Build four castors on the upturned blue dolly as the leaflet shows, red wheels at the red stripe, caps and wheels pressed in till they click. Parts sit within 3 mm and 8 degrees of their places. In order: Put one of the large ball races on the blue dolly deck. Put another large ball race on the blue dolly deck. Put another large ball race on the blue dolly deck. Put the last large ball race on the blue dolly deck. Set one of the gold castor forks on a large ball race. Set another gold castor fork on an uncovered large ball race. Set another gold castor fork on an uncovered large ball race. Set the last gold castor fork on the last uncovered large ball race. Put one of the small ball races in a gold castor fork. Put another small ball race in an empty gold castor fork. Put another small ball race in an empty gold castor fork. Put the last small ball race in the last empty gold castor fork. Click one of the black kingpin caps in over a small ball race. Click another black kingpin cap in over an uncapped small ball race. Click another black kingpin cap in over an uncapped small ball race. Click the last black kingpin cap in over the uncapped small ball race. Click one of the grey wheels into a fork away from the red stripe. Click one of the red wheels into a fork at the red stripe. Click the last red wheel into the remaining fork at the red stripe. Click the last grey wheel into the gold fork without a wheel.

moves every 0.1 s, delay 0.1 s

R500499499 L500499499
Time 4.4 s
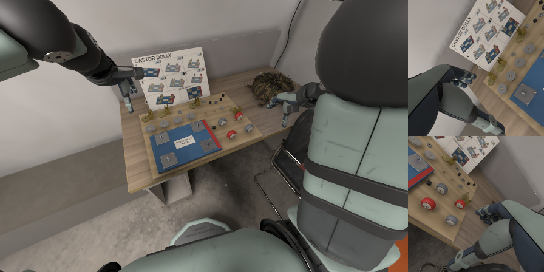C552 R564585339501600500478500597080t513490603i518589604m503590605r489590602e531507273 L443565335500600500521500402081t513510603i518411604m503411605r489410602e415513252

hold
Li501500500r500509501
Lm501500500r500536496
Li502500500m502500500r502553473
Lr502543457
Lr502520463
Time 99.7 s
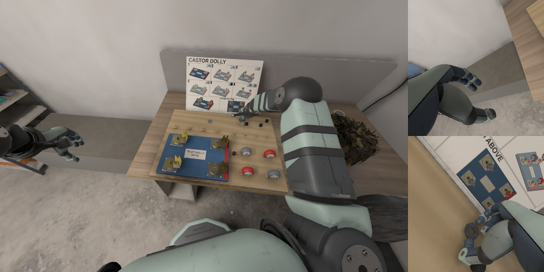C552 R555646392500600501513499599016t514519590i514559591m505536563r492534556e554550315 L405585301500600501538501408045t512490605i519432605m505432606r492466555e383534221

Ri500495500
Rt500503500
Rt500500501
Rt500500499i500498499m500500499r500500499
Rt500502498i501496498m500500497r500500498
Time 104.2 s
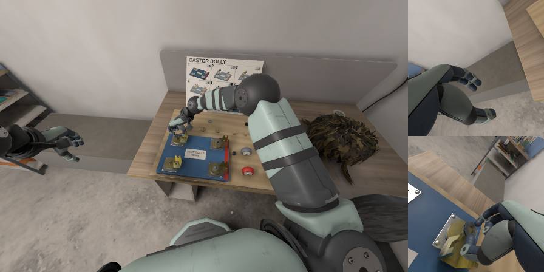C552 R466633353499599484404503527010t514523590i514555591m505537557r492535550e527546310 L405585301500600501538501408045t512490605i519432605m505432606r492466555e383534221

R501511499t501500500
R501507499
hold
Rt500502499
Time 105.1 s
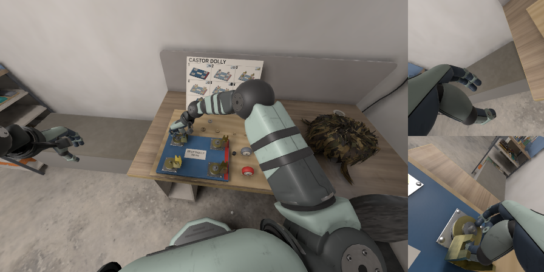C552 R466637353498599484404503527011t515522591i515555591m505537556r492535550e527549311 L405585301500600501538501408045t512490605i519432605m505432606r492466555e383534221

Rt500498500i500501500
Rt500498500i500502500
R501499499500500500500t499496501i499503500
Rt499495501i499504500
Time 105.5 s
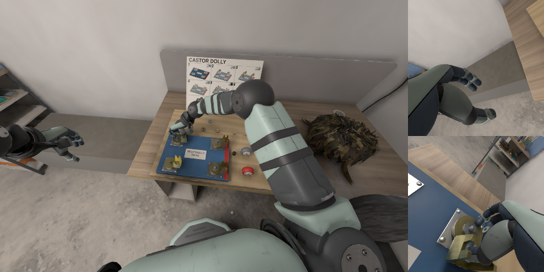C552 R466638353499599484404503527014t515520590i514557591m505537557r492535550e527549311 L405585301500600501538501408045t512490605i519432605m505432606r492466555e383534221

R501497500t499496500
R501490500
R502481500t500499499
R506470503500501500500t500501500
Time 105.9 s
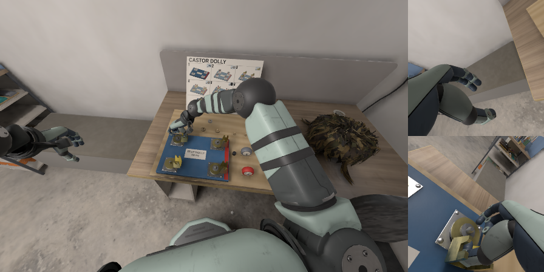C552 R466634353499599484404503527020t514516591i514560591m505537557r492535550e527546310 L405585301500600501538501408045t512490605i519432605m505432606r492466555e383534221

R511464508501502500500t500499500i500503500m500500503r500499502
R522472517503505500500m500499504r500499504
R532486526503507500500m500499504r500499504
R537500531504509499500
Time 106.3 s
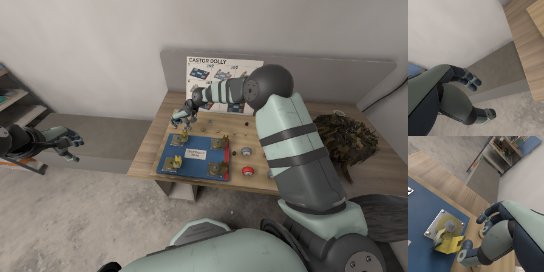C552 R473623359498599487405502532022t514515591i514563591m505537560r492534553e531540308 L405585301500600501538501408045t512490605i519432605m505432606r492466555e384534221

R539510531504510499500m500500502
R538515530505511499500r500500501
R537516530505511499500
R537517529505511498500
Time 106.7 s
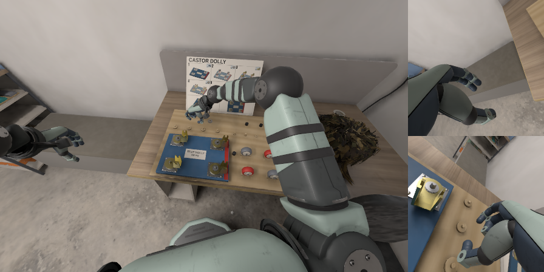C552 R489627372498600493411501546022t514515591i514563591m505536562r492534555e538542311 L405585301500600501538501408045t512490605i519432605m505432606r492466555e383534221

R536516529505510498500
R533515527504509499500
R530514524503507499500
R523510518502505499500
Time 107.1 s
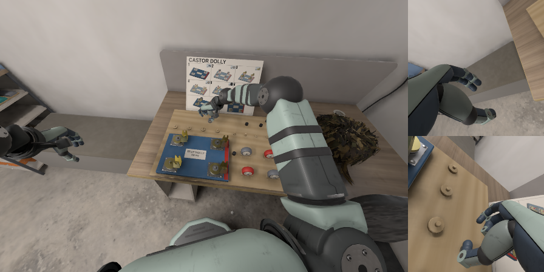C552 R503634385500600499419500558022t514515591i514563591m505536562r492534555e543549314 L405585301500600501538501408045t512490605i519432605m505432606r492466555e383534221

R516506512
R508502505501501500500
hold
R500499499
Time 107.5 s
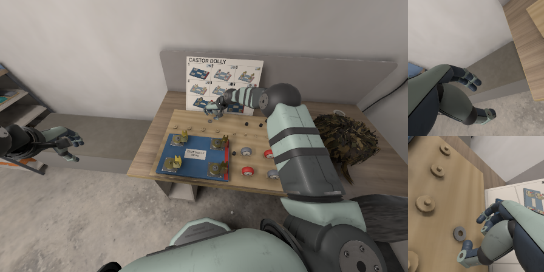C552 R509637389500600501421500561022t514515591i514563591m505536562r492534555e546554316 L405585301500600501538501408045t512490605i519432605m505432606r492466555e383534221

hold
R500501499t500502500i500499500
R499506499i500498500
R498511500t499504499i500496499m500500498r500500498
R499515500t499500500i500499500m500501500r500499500
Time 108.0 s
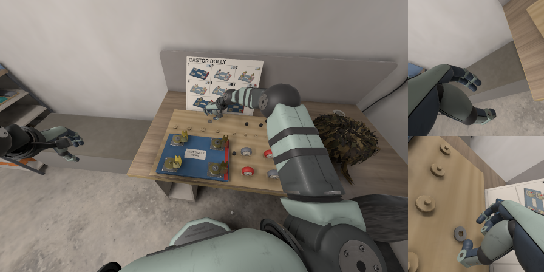C552 R509638390500600501421500561021t514516591i514562591m505536562r492534555e546555317 L405585301500600501538501408045t512490605i519432605m505432606r492466555e383534221

R500516499t500501500i500499501r500500501
R501515498t501503500i500497501m500500501r500500501
R501511499t501504500i501495500
R501506499t501504500i501495500
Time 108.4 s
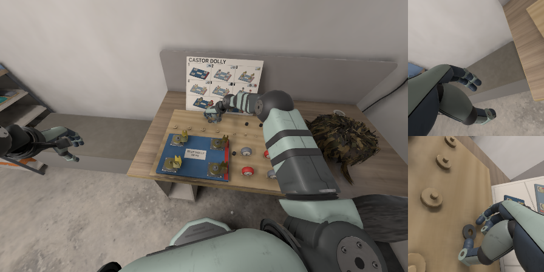C552 R508645390500600501421500561018t514518590i514560592m505537562r492534556e545561318 L405585301500600501538501408045t512490605i519432605m505432606r492466555e383534221

Rt500503500i500495500
R501502498t500503500
Rt500499500i500499500
Rt500501499i501497499m500500499r500500499
Rt500504498i501495498m500500497r500500497
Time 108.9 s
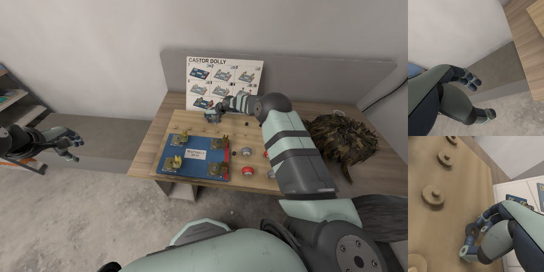C552 R508646390500600501421499561013t514521591i514556591m505537562r492534556e545562318 L405585301500600501538501408045t512490605i519432605m505432606r492466555e383534221

hold
Rt501505499i501494499m500500497
Rm500500497r500500498
R501501498r500500498
R501498498m500500497r500500498
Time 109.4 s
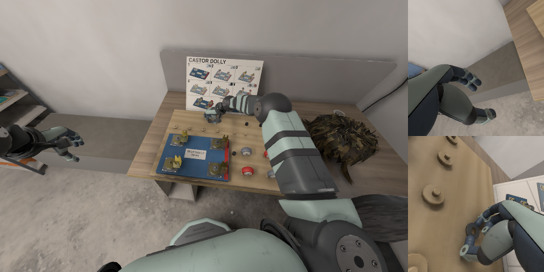C552 R508646390500600501421499561011t514522590i515555591m505537558r492534552e545562318 L405585301500600501538501408045t512490605i519432605m505432606r492466555e383534221

R501494498
R501486498t500505498m500500498r500500498
R500479497500499500500m500500498
R495471490500494500500
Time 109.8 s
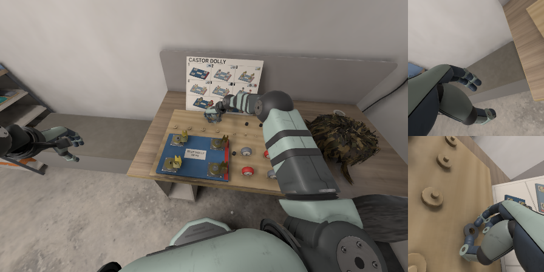C552 R508642389500600501421500561011t515522591i515555592m505537555r492534550e545557317 L405585301500600501538501408045t512490605i519432605m505432606r492466555e383534221

R489467480500488500500i501494497m500501498r500501498
R481469470500481500500
R475476461500476500500
R473484456500472500500
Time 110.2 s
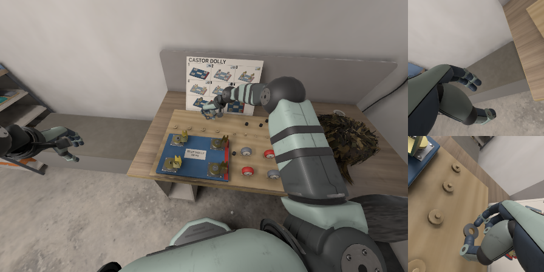C552 R502630380500600501410500543011t515522591i515555592m505538553r492535548e543545313 L405585301500600501538501408045t512490605i519432605m505432606r492466555e383534221

R472488455499469500500r500501499
R472491455499467500500
R471492455499466500500
R471492454499465500500
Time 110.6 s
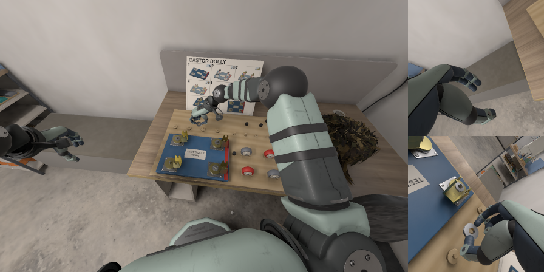C552 R491626363500600501400500504011t515522591i515555592m505538553r492536547e539542311 L405585301500600501538501408045t512490605i519432605m505432606r492466555e383534221

R471491454499465500500
R472491455499465500500
R472492455499466500500
R472493455499468500500
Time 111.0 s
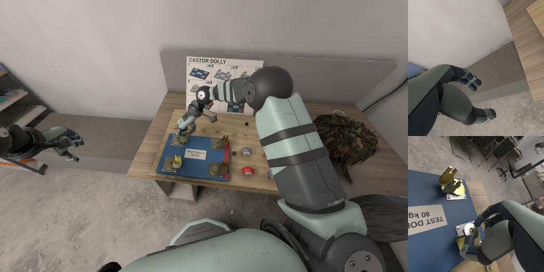C552 R476622342501600501415501447011t515522591i515555592m505538553r492536547e528542308 L405585301500600501538501408045t512490605i519432605m505432606r492466555e383534221

R472495455500471500500
R474500458500475500500
R478505462499479500500
R486511474499486500500
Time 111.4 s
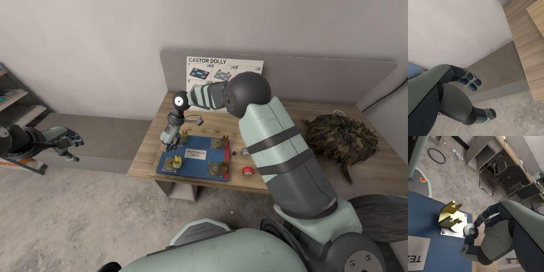C552 R464621323501600501444502417011t515522591i515555592m505538553r492536547e517543304 L405585301500600501538501408045t512490605i519432605m505432606r492466555e384534221

R493513486500491500500
R498508495
hold
hold
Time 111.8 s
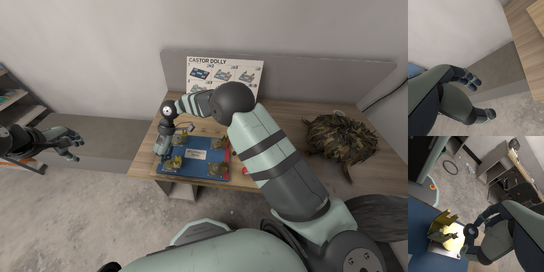C552 R461625318501600501454501411011t515522591i515555592m505538553r492536547e513546303 L405585301500600501538501408045t512490605i519432605m505432606r492466555e384534221

R501500499
R501500499499500499500
R501501499498500495500
R500502499498500490500
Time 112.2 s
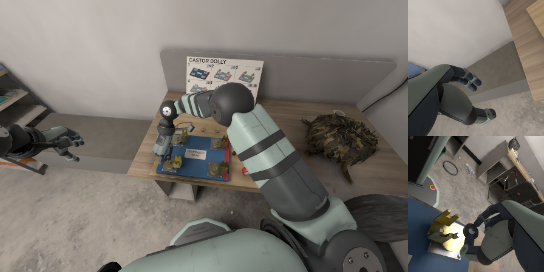C552 R461626318503600500454501411011t515522591i515555592m505538553r492536547e513546304 L405585301500600501538501408045t512490605i519432605m505432606r492466555e384534221

R499506498497499487500
R499509498497499487500
R500512499498500492500
R501513499
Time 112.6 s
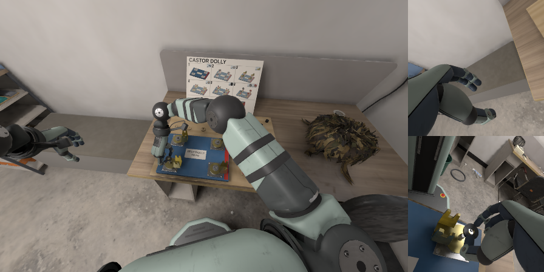C552 R461630318521598495455505411011t515522591i515555592m505538553r492536547e511557306 L405585301500600501538501408045t512490605i519432605m505432606r492466555e384534221

R501514499
R501514499501500500500
R501513499
R501512498
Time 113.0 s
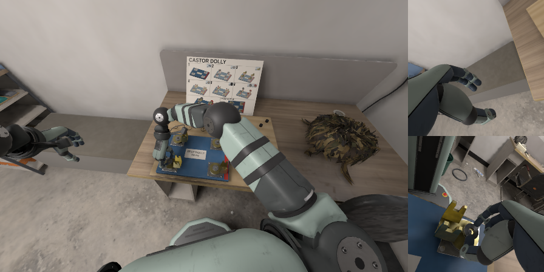C552 R461636318522598496455506411011t515522591i515555592m505538553r492536547e510561306 L405585301500600501538501408045t512490605i519432605m505432606r492466555e384534221

R501507498
hold
hold
R501496498
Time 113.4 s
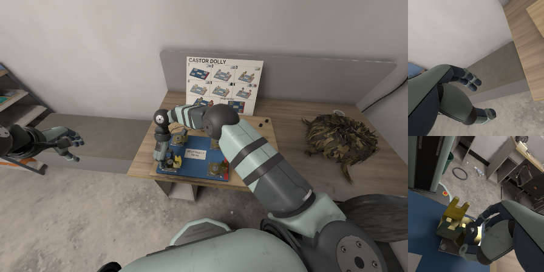C552 R460637318521598496455507411012t516522590i515555591m505538553r492536547e509562306 L405585301500600501538501408045t512490605i519432605m505432606r492466555e383534221

R502486498500500501500
R502478498502500507500
R503475498503500513500
R504478498503500514500
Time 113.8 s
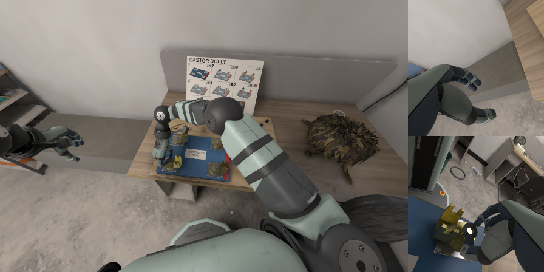C552 R461630317515599498454505411011t515522591i515555591m505538553r492536547e511556305 L405585301500600501538501408045t512490605i519432605m505432606r492466555e384534221

R504485499502500512500
R502493500501500507500
R501497500
R501499499
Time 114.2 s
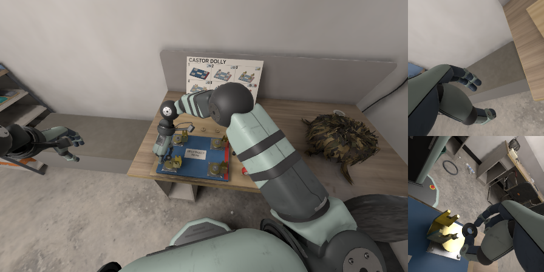C552 R461625318501600501454501411011t515522591i515555591m505538553r492536547e513546303 L405585301500600501538501408045t512490605i519432605m505432606r492466555e383534221

hold
hold
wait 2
R502500499
hold
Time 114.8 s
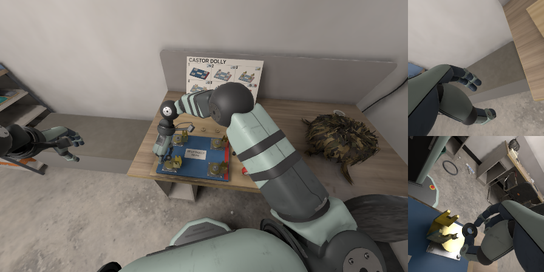C552 R461625318501600501454501411011t515522591i515555591m505538553r492536547e513546303 L405585301500600501538501408045t512490605i519432605m505432606r492466555e384534221

hold
hold
R500501499500500494500
R499503499499500488500
R497506499499499485500
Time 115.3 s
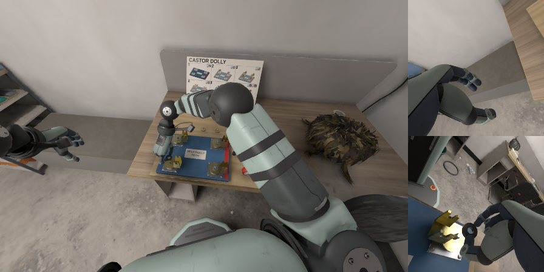C552 R461626318504600500454502411011t515522591i515555591m505538553r492536547e512547303 L405585301500600501538501408045t512490605i519432605m505432606r492466555e383534221

R498509499499499486500t500506498i500494498
R499511499499500491500
R501513499
R502514499
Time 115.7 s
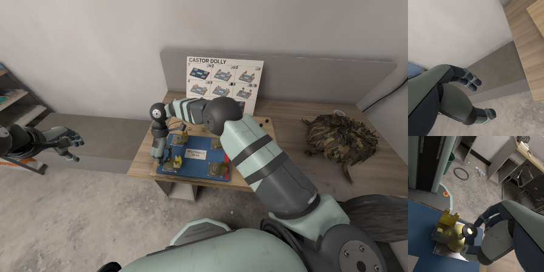C552 R460629318523597498456509411011t515522591i515555592m505538553r492536547e510556305 L405585301500600501538501408045t512490605i519432605m505432606r492466555e384534221

R502514499
R501513499
R501512499
hold
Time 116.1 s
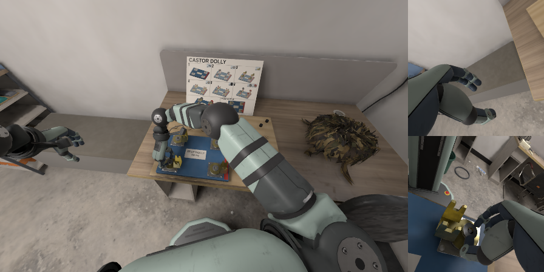C552 R460636318523597498455509411011t515522591i515554592m505538553r492536547e508561305 L405585301500600501538501408045t512490605i519432605m505432606r492466555e384534221

R501502498
hold
hold
R501500499t500503498i500497499
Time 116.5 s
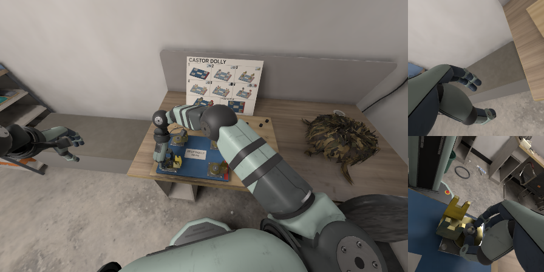C552 R460637318523597498456509411011t515522591i515554591m505538553r492536547e508561305 L405585301500600501538501408045t512490605i519432605m505432606r492466555e384534221

Rt500501500i500499500
Rt500499500i500501500
hold
Rt500498500i500502500
Ri500503500m500500501r500500501
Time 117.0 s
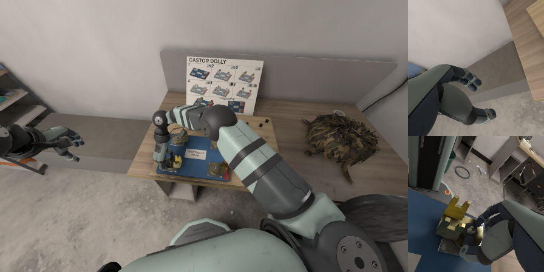C552 R460638318523597498455509411012t515521591i515555591m505538553r492536547e508562305 L405585301500600501538501408045t512490605i519432605m505432606r492466555e384534221

Rt499496500i499506500m500499504r500499504
R501497499t499497499m500498506r500499505
R501490499m500499506r500499505
R502480499500500502500t500500499m500500505r500499504
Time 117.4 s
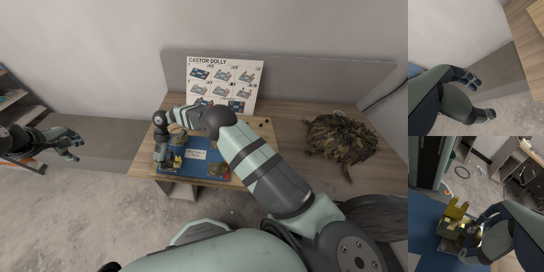C552 R460636318523597498455509411018t514517591i514561591m505536559r492535552e508560305 L405585301500600501538501408045t512490605i519432605m505432606r492466555e384534221

R503468499501500506500r500499504
R503459499501500511500m500500502
R503457498501499513500m500500501
R503460498501499513500
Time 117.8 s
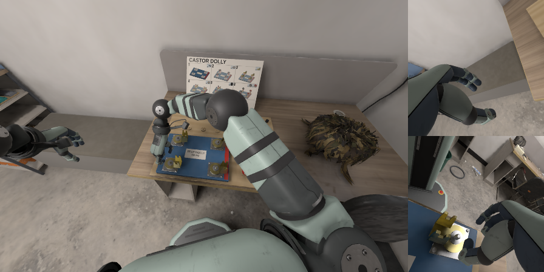C552 R460620318510600500455505411018t514517590i514561591m505536562r492534555e513547303 L405585301500600501538501408045t512490605i519432605m505432606r492466555e384534221

R503468499501500510500
R502478499500500506500
R501489499
R501497500500500501500
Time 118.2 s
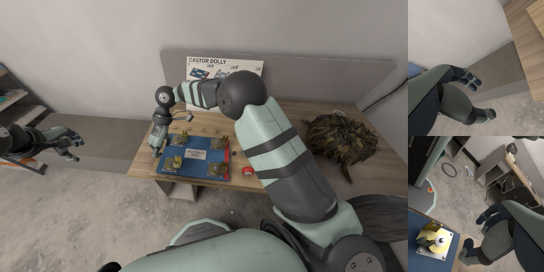C552 R460610317500600501455501411018t514517590i514561591m505536562r492534555e517540302 L405585301500600501538501408045t512490605i519432605m505432606r492466555e383534221

hold
hold
B500500499
B500500489
B500500472
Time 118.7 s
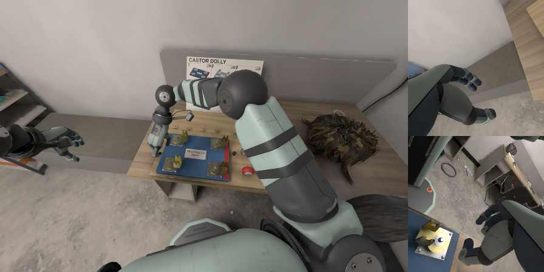C552 R460610318499600501455501411018t514517590i514561591m505536562r492534555e517539302 L405585301500600501538501408045t512490605i519432605m505432606r492466555e384534221

B500500456
B500500449
R502499499 B500500453
B500500466
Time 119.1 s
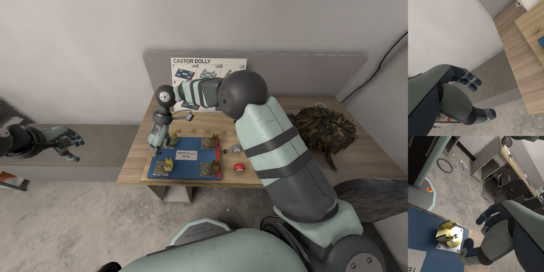C552 R461610318499600501455501411018t514517590i514561591m505536562r492534555e517539302 L405585301500600501538501408045t512490605i519432605m505432606r492466555e384533221

B500500484
hold
hold
hold
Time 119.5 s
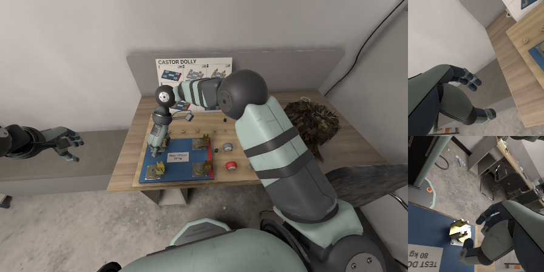C552 R460610317499600501455501411018t514517590i514561591m505536562r492534555e517539302 L405585301500600501538501408045t512490605i519432605m505432606r492466555e383534221

hold
hold
hold
hold
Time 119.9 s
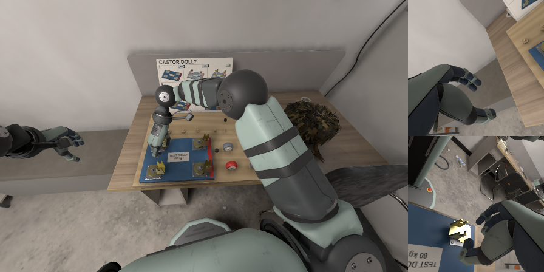C552 R460610318499600501455501411018t514517590i514561591m505536562r492534555e517539302 L405585301500600501538501408045t512490605i519432605m505432606r492466555e384534221

hold
Rt500498503i500503505m500500504
Rt500491511i501512512m499502518
Rt502481513i502521512m499519535
Rt501477509i505520507m500547537
Rt500482503i505514502m501545524
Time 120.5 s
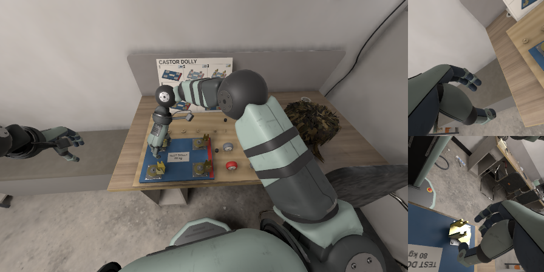C552 R460610318499600501455501411045t515504603i515579604m504545591r492534555e517539302 L405585301500600501538501408045t512490605i519432605m505432606r492466555e384534221

Rt498491500i504506500m501532508
Rt498496499i502503500m501516500
hold
hold
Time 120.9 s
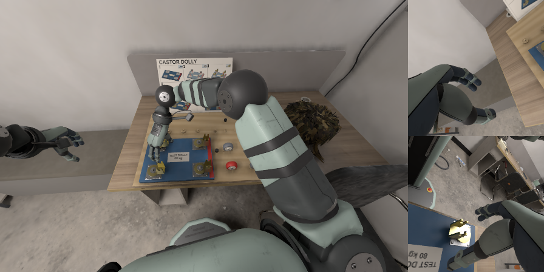C552 R460610318499600501455501411080t513491604i520589604m505586606r492534555e517539302 L405585301500600501538501408045t512490605i519432605m505432606r492466555e384534221

R509501505500504500500t499505501i500498500m500499499
R517503513500508500500t500509501i500496500m500495499
R527505520500513500500t500512501i500493500m500492500
R534506526500519500500t500511500i501493499m500490500
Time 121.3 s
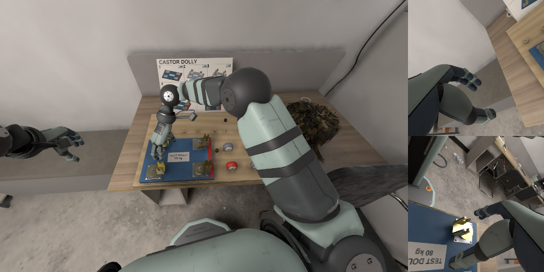C552 R465611321499600501448501414075t513497604i519582606m505586605r492534555e521537303 L405585301500600501538501408045t512490605i519432605m505432606r492466555e384534221

R538507530500524500500t500511500i501494499m500489501
R540508532500526500500t500511500i500494499m500489500
R541508533500529500500t500511500i500492500m500489500
R541508533500531500500t500506500i500490500m500489500
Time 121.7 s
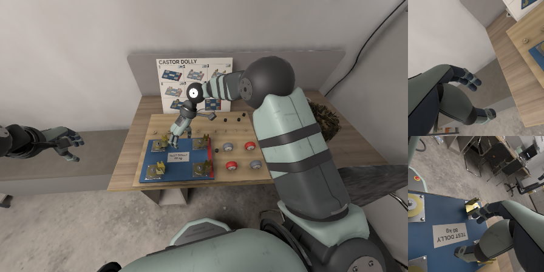C552 R481615335500600501421500439050t513510605i520574605m505573605r492534555e531533304 L405585301500600501538501408045t512490605i519432605m505432606r492466555e383534221

R541508533500533500500t500504500i500489500m500489500
R541507533500534500500t500503500i500495500m500495500
R541508532501535500500i500495500m500496500
R541508532501535500500t500503500i500496500
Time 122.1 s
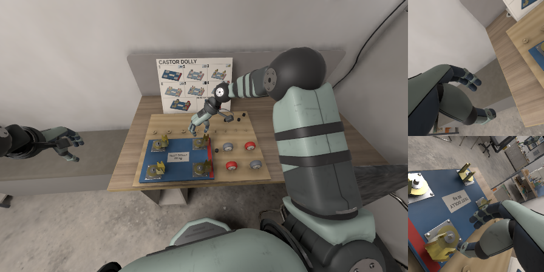C552 R496618348500600500402500478034t513515605i520563605m505562605r492534555e540532305 L405585301500600501538501408045t512490605i519432605m505432606r492466555e383534221

R541508533500536500500t500503499m500497499
R540508533500536500500t501512498i499493499m500493498r500500498
R540508533500536499500t499500500i500499500m500499500r500501500
R541508533500536499500t500498501i500501500m500502501r500500501
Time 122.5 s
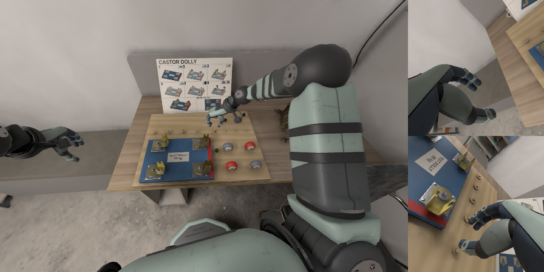C552 R514622362499600500405499531025t513521604i520558605m505558604r492534555e548531305 L405585301500600501538501408045t512490605i519432605m505432606r492466555e383534221

R540508533501535500500r500500501
R540508533501534500500
R541508533500532500500
R540508533500531499500
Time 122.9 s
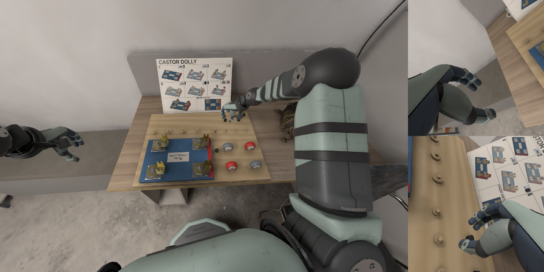C552 R534626379500600500439500579028t513519605i520559605m505560605r492534556e554534308 L405585301500600501538501408045t512490605i519432605m505432606r492466555e383534221

R540508533501529499500
R539508532501527500500
R537508530500524500500
R533507527500520499500
